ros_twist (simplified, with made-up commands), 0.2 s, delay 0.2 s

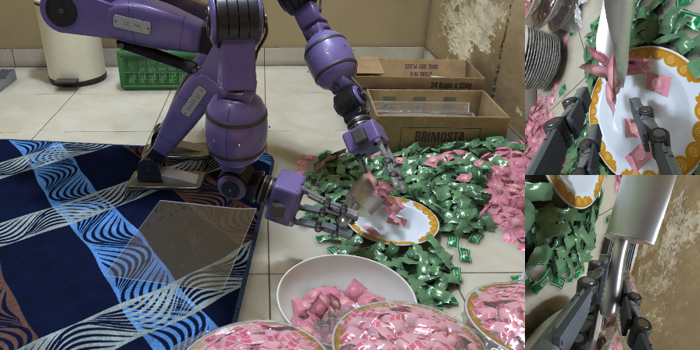R 452 -498 140, 94 -23 -26, 24 -11 96, 19. L 576 -312 110, 29 -73 -62, -81 15 -56, 45. Camera 276 -1444 745, 0 88 -47, 100 0 0

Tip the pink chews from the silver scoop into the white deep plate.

right_twist: {linear: {x: 0.000, y: 0.000, z: 0.000}, angular: {x: 0.00, y: 0.00, z: 0.00}}
right_gripper: {position: 0.000}
left_twist: {linear: {x: -0.020, y: -0.033, z: 0.019}, angular: {x: 0.00, y: 0.00, z: -0.02}}
left_gripper: {position: 0.045}
